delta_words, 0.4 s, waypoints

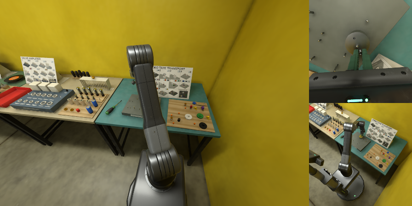R -91 594 742, -1 100 0, -46 0 89, 8. Base. Head 8 43. Camera 1529, 0 69 72, 100 0 0

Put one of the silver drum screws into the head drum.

R right 3 down 5 near 4 close 8 B500500500
